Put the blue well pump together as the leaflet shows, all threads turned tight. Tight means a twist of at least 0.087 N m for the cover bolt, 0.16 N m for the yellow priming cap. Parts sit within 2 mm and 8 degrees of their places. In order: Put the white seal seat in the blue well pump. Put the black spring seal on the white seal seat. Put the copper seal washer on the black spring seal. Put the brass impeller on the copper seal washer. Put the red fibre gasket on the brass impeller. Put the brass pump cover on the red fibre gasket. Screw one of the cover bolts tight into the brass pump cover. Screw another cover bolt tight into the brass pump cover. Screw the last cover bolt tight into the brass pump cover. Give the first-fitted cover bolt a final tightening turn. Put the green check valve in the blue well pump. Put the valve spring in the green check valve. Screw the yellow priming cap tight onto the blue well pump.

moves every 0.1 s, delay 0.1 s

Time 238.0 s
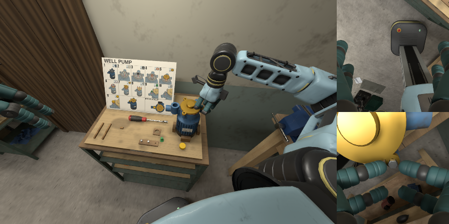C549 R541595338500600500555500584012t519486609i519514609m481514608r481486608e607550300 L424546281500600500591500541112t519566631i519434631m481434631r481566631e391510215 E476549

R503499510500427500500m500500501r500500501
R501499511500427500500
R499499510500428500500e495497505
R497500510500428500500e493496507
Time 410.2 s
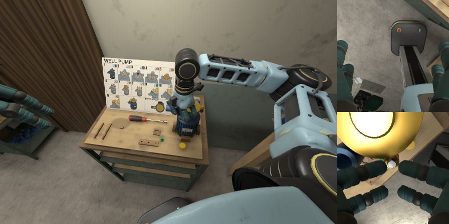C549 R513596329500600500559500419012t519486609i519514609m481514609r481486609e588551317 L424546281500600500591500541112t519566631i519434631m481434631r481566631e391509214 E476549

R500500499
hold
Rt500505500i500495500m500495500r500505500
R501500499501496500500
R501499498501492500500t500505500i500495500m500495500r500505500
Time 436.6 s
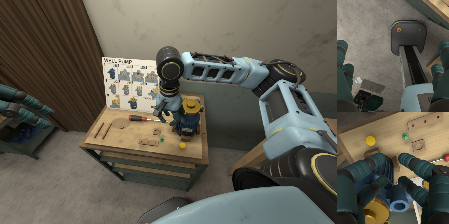C549 R500594323501600500408501540018t519482631i519516630m481516630r481484630e576551323 L424546281500600500591500541112t519566631i519434631m481434631r481566631e391510215 E476549

R482539506500476500500e485514504
R487540510500477501500e488513503 Le500501501
R490541513500478501500
R494541515500480501500
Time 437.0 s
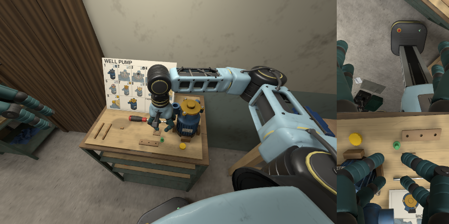C549 R493608325501600499401501511021t519481631i519518631m481518631r481482631e569557325 L424547281500600500591500541112t519566631i519434631m481434631r481566631e391510214 E476549

R496541516501482501500
R499540514501484500500
R500537510501487500500
R501528506500491500500
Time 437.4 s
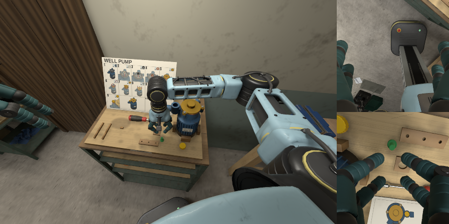C549 R492620329500600500400500492021t519481631i519518631m481518631r481482631e568561325 L424546281500600500591500541112t519566631i519434631m481434631r481566631e391510214 E476549

R501517503
hold
hold
hold
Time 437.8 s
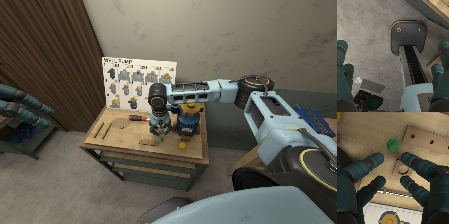C549 R492626331501600499401500486021t519481631i519518631m481518631r481482631e568563325 L424546281500600500591500541112t519566631i519434631m481434631r481566631e391510214 E476549

hold
R500510499
R500520499
R500526499
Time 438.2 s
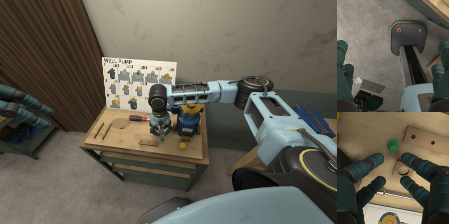C549 R492628331501600499401501486021t519481631i519518631m481518631r481482631e567564325 L424546281500600500591500541112t519566631i519434631m481434631r481566631e391510215 E476549

R501526499
R501519500
hold
hold
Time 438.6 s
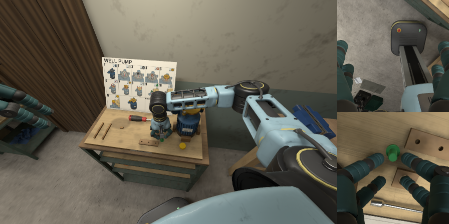C549 R492635331501600499401501486021t519481631i519518631m481518631r481482631e567567324 L424546281500600500591500541112t519566631i519434631m481434631r481566631e391510214 E476549

hold
hold
Rt500505500i500495500m500495500r500505500
hold
Rt500505500i500495500m500495500r500505500
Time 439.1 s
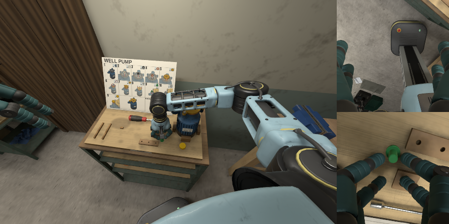C549 R492636331501600500401500486014t519485631i519515631m481515631r481485631e567567324 L424546281500600500591500541112t519566631i519434631m481434631r481566631e391510215 E476549

Rt500505500i500495500m500495500r500505500
Rt500505500i500495500m500495500r500505500
Rt500500499i500499500m500495500r500505500
Rt500499500m500495500r500505500
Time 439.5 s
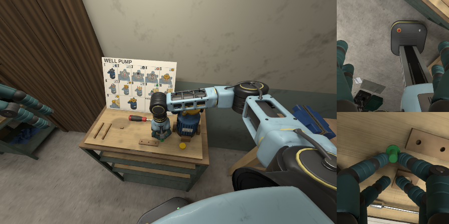C549 R492636331500600500401500486009t519488631i519513632m481510631r481490631e567567324 L424546281500600500591500541112t519566631i519434631m481434631r481566631e391510215 E476549

Ri500500499m500495500r500505500
Rt500501500i500497499m500499500r500501500
Rt500506498i500490497m500494497r500507497
Rt500508497i500487495m500491495r500510495
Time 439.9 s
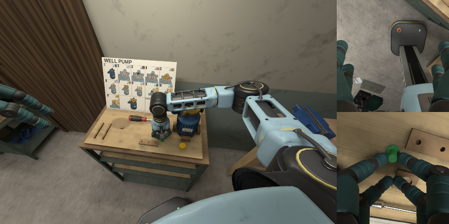C549 R492636331501600500401500486008t519487631i519512631m481507631r481493631e567567324 L424546281500600500591500541112t519566631i519434631m481434631r481566631e391510215 E476549

Rt500506497i500491496m500493496r500507496
Rt500507497i500490496m500492496r500508496
hold
Ri500489496
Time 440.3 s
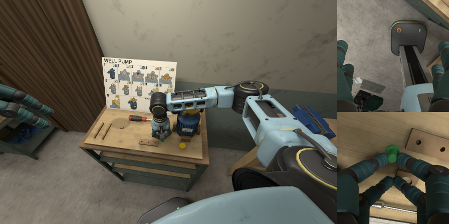C549 R492636331500600500401500486007t519488631i519511631m481506630r481494630e567567324 L424546281500600500591500541112t519566631i519434631m481434631r481566631e391510215 E476549

Rm500491496r500509496
Rt500507498
Rt500508497i500488495
Rm500490496
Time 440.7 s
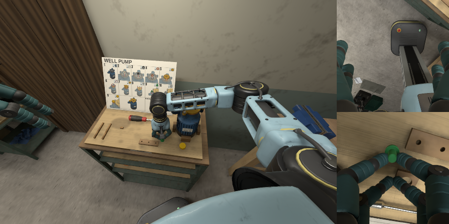C549 R492636331500600500401500486007t519488631i519511631m481506630r481494630e567567324 L424546281500600500591500541112t519566631i519434631m481434631r481566631e391510215 E476549

R500497499i500487494m500490495r500510495
R500486497m500489495r500511495e500491502
R500471495501499501500t500509497i500486494
R500454488501493500500
R500442481500485500500
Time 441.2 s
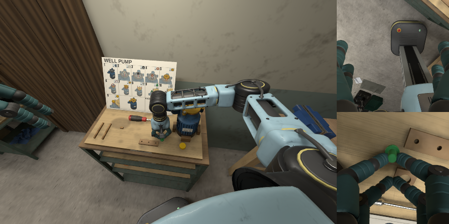C549 R492631330500600500401500485006t519488631i519511631m481506630r481494630e568563324 L424546281500600500591500541112t519566631i519434631m481434631r481566631e391510214 E476549

R501434478500477500500t500510496i500484493m500487494r500513494
R504430482500471500500t500511495i500482492m500485492r500515492
R508429493500467499500t500512494i500481490m500484491r500517491
R511432505499465499500t500513494i500480490m500483491
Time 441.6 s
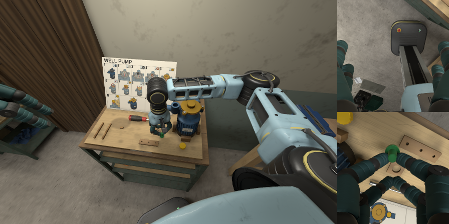C549 R492610325499600501407500463006t519489631i519511631m481505630r481494630e569555325 L424546281500600500591500541112t519566631i519434631m481434631r481566631e391510215 E476549

R516437521499464499500e508475498
R520443535499464499500t500512495e510477497
R524454546500466500500e511482496
R526467551500470500500e511488496
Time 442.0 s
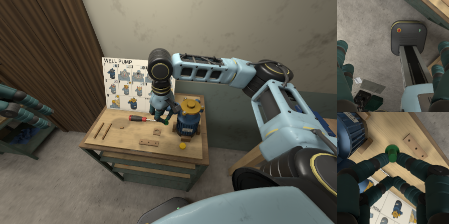C549 R497592331500600500428500431006t519489631i519511631m481505630r481495630e572549324 L424547281500600500591500541112t519566631i519434631m481434631r481566631e391510215 E476549

R524482546500478500500
R519493535500485500500
R513500521
hold
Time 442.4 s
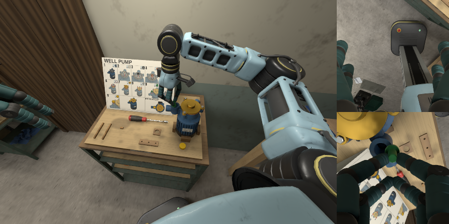C549 R503586345500600499446499416006t519489631i519511631m481505630r481495630e575547323 L424546281500600500591500541112t519566631i519434631m481434631r481566631e391510214 E476549

Rt500508497i500485493m500489494r500511494
R501500501t500505498i500490496m500494497r500507497
hold
hold
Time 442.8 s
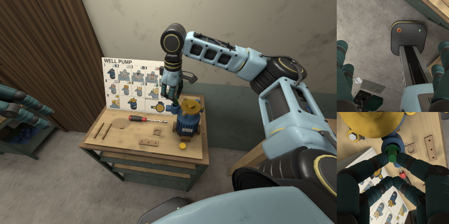C549 R504586347500600500448499415007t519488631i519511631m481506630r481494630e575547323 L424546281500600500591500541112t519566631i519434631m481434631r481566631e391510214 E476549

R500500499
R499502498
R499504498
R499506498
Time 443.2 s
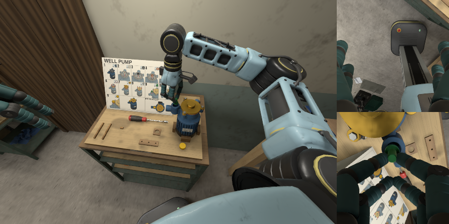C549 R504587347500600500448500415007t519488631i519511631m481506630r481494630e575548323 L424546281500600500591500541112t519566631i519434631m481434631r481566631e391510214 E476549

R499507499
R499507499
R500507499
R500507499
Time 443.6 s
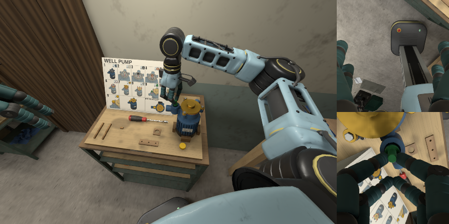C549 R504589347500600500448500415007t519488631i519511631m481506630r481494630e575549323 L424546281500600500591500541112t519566631i519434631m481434631r481566631e391510214 E476549

R501507499
R501508499
Rt500507498i500488495m500491496r500509496
Rt500508497i500486494m500489495r500511495
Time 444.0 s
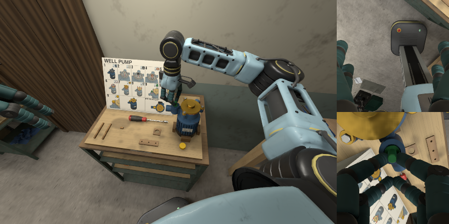C549 R504591347500600500448500415006t519488631i519511631m481506630r481494630e575550323 L424546281500600500591500541112t519566631i519434631m481434631r481566631e391510215 E476549

Rt500510497i500484493m500487494r500513494
Rt500511496i500483492m500485493r500514493
R500501499t500512495i500481490m500484491r500516491
Ri500480490m500483491r500517491
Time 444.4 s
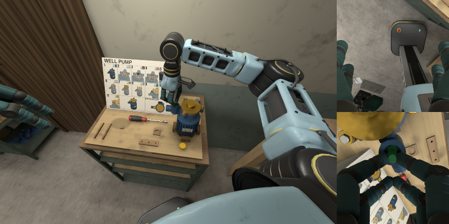C549 R504591347500600500448500415006t519489631i519511631m481506630r481495630e575550323 L424546281500600500591500541112t519566631i519434631m481434631r481566631e391510215 E476549

Rt500510496i500483492m500486493r500514493
Rt500504498i500493497m500494497r500506497
Rt500499500i500501500m500501500r500499500
R501500499t500497500i500503500m500503500r500497500
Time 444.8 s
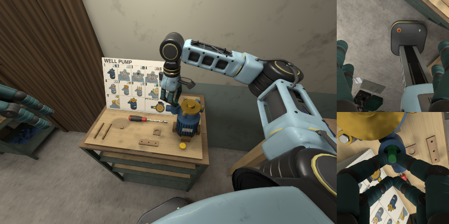C549 R504592347500600500448500415008t519488631i519511631m481506630r481494631e575550323 L424546281500600500591500541112t519566631i519434631m481434631r481566631e391510215 E476549

Rt500496500i500505500m500505500r500496500
Rt500489500i500512500m500513500r500486500
Rt500492500i500509500m500513500
hold
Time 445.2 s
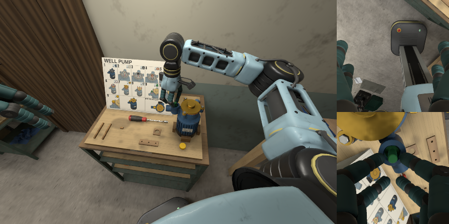C549 R504592347500600500448500415026t519478631i519521631m481517631r481483631e576550323 L424546281500600500591500541112t519566631i519434631m481434631r481566631e391510214 E476549

Rm500505500r500495500
hold
hold
R500494499
R500487499
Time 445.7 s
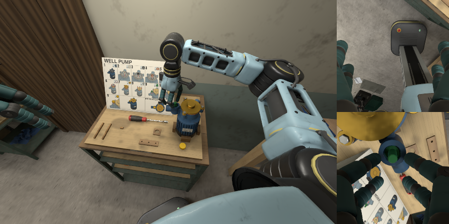C549 R504592347500600500448500415029t519478631i519522631m481522630r481478631e576550323 L424546281500600500591500541112t519566631i519434631m481434631r481566631e391510214 E476549

R503484502
R505486506
R508491510
R510496513
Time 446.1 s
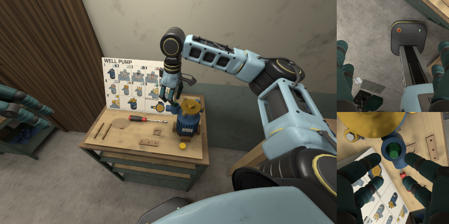C549 R505587348500600500448500415029t519478631i519522631m481522630r481478631e575548323 L424546281500600500591500541112t519566631i519434631m481434631r481566631e391510215 E476549

R509499511
hold
hold
hold
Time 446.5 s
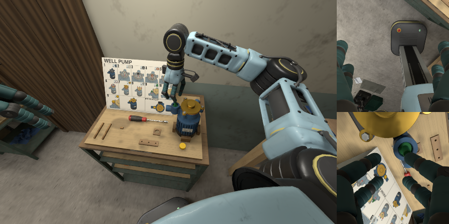C549 R507587351500600500448499415029t519478631i519522631m481522630r481478631e576548323 L424546281500600500591500541112t519566631i519434631m481434631r481566631e391510214 E476549

hold
R501500499
R501503499
R501505499
R500507498
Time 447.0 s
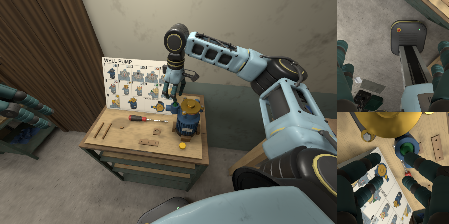C549 R507588352500600500448500415029t519478631i519522631m481522630r481478631e576549323 L424546281500600500591500541112t519566631i519434631m481434631r481566631e391510214 E476549

R500507498
R500508499
R500509499i500499500
R501509500
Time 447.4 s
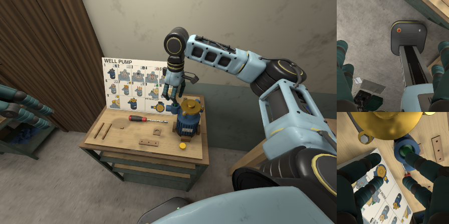C549 R507590351500600499448499415030t519478631i519524631m481522630r481478631e577550323 L424546281500600500591500541112t519566631i519434631m481434631r481566631e391510215 E476549

R501509500
R501509500501499500500i500498500
R501509500i500497500
R501509499
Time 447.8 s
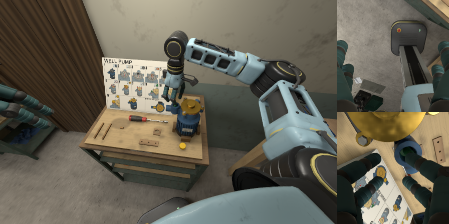C549 R507592351500600500448500414030t519478631i519523631m481522630r481478631e577551323 L424546281500600500591500541112t519566631i519434631m481434631r481566631e391510215 E476549

R501509499
R501508499
hold
Ri500498501
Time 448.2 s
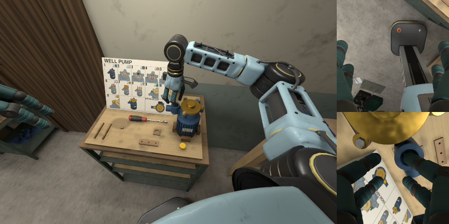C549 R507594351500600500449500414027t519478631i519520630m481522630r481478631e577551323 L424546281500600500591500541112t519566631i519434631m481434631r481566631e391510215 E476549

Ri500500501
hold
Ri500501501
Ri500502501
R501498500t500502500i500498500m500498500r500503500
R501490500t500506499i500491498m500491498r500509498
R501485502t500511497i500484495m500484495r500516495
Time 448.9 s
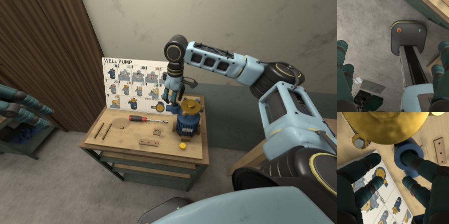C549 R507594351500600499449500414024t519479631i519519631m481521630r481480631e577551323 L424546281500600500591500541112t519566631i519434631m481434631r481566631e391510215 E476549

R502484506t500500501i500503501m500501501r500498501
R503488510500506499500t500496501e496492501
R504492514500517499500m500509503
R504495515501530499500r500496501
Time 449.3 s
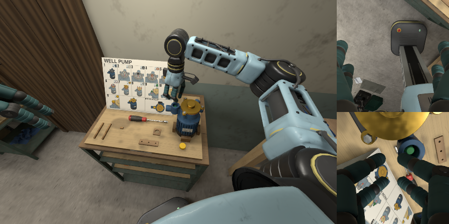C549 R508590353500600500446500416021t519481631i519518631m481518630r481482631e576549323 L424546281500600500591500541112t519566631i519434631m481434631r481566631e391510215 E476549

R504497514501540499500
R504499511501547498500
R504499509500551498500
R503499508500553498500
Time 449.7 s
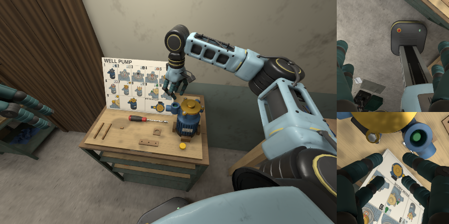C549 R509589358502600500416501445024t519480631i519520631m481520631r481480631e574549323 L424546281500600500591500541112t519566631i519434631m481434631r481566631e391510214 E476549

R503499507500553499500e496497501
R503500507500554499500
R503500507500554499500
R503500507499554498500
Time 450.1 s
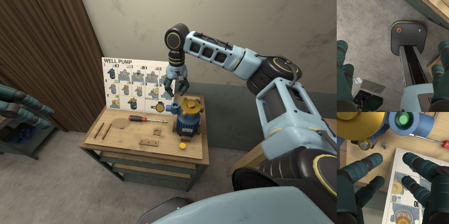C549 R510589360503600498400503500025t519480631i519520631m481520631r481480631e573548324 L424546281500600500591500541112t519566631i519434631m481434631r481566631e391510214 E476549

R503500507499553499500
R503500507499553499500
R504500506499553499500e499498500
R504500506499554499500
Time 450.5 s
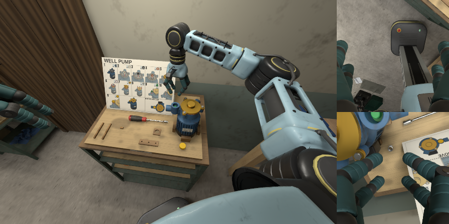C549 R510589363502600495412504548025t519480631i519520631m481520631r481480631e572548324 L424546281500600500591500541112t519566631i519434631m481434631r481566631e391510214 E476549

R504499506499554500500
R504499507499554500500
R504500507499553500500
R505501508499553501500
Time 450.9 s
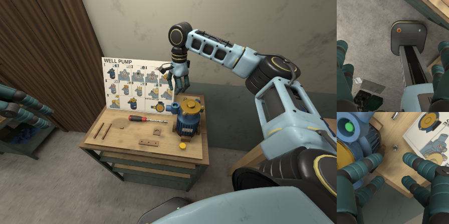C549 R511589365499600493460506591025t519480631i519520631m481520631r481480631e573548324 L424546281500600500591500541112t519566631i519434631m481434631r481566631e391510214 E476549

R505501508499553501500
R505501507499551501500e504499499
R505501507499545501500
R505502506499535501500
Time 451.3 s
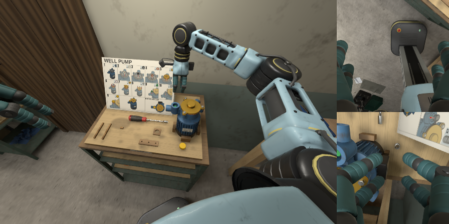C549 R513590368495600493508507599025t519480631i519520631m481520631r481480631e574549324 L424546281500600500591500541112t519566631i519434631m481434631r481566631e391510214 E476549

R504505505
R503510504500511500500
R502517502
R501524500
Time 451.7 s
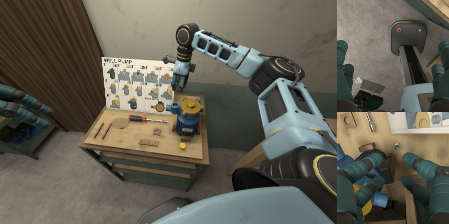C549 R514592370492600494538508592025t519480631i519520631m481520631r481480631e575549323 L424546281500600500591500541112t519566631i519434631m481434631r481566631e391509214 E476549

R500531499
R500536499
R500540499
R501542499
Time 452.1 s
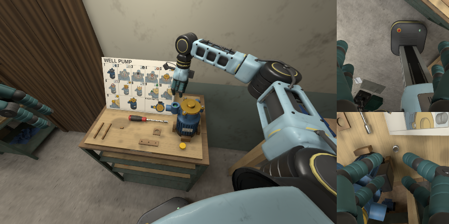C549 R514601370493600494539508592025t519480631i519520631m481520631r481480631e576553323 L424546281500600500591500541112t519566631i519434631m481434631r481566631e391509214 E476549

R501544499e500514499
R501544499e498513500
R500542499
R500538499
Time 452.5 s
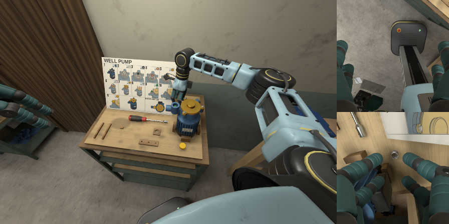C549 R514615370493600494539508592025t519480631i519520631m481520631r481480631e575558323 L424546281500600500591500541112t519566631i519434631m481434631r481566631e391510214 E476549

R500533498
R500526498
R501519498
R501512499
